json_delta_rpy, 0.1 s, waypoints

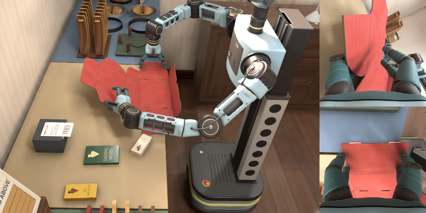R 479 -242 835, 0 0 -100, -100 -3 0, 112, tips 19 -66 131, 19 67 131, -19 67 131, -19 -66 131. L 649 117 901, 38 -90 -22, -36 -36 86, 41, tips 19 29 131, 19 -28 131, -19 -29 131, -19 28 131. Base. Camera 518 1216 1803, -5 -75 -66, -100 2 5

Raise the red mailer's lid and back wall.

{"right": {"position": {"x": -0.5, "y": -1.4, "z": -6.4}, "rotation": {"roll": 0.0, "pitch": -0.1, "yaw": -0.1}, "grip": 0.91, "thumb": {"thumb_x": 0.1, "thumb_y": 0.8, "thumb_z": 0.9}, "index": {"index_x": 0.0, "index_y": -4.0, "index_z": 1.0}, "middle": {"middle_x": 0.0, "middle_y": -2.3, "middle_z": 0.4}, "ring": {"ring_x": 0.0, "ring_y": -0.6, "ring_z": -0.4}}, "left": {"position": {"x": -11.3, "y": -1.0, "z": 8.7}, "rotation": {"roll": 2.8, "pitch": -6.1, "yaw": -3.1}, "grip": 0.30, "thumb": {"thumb_x": 0.0, "thumb_y": -5.0, "thumb_z": -1.0}, "index": {"index_x": 0.0, "index_y": 8.0, "index_z": -2.0}, "middle": {"middle_x": 0.0, "middle_y": 8.0, "middle_z": -2.0}, "ring": {"ring_x": 0.0, "ring_y": -8.0, "ring_z": -2.0}}, "base": {"forward": 0.1, "left": 0.0, "turn_left": 0.0}}
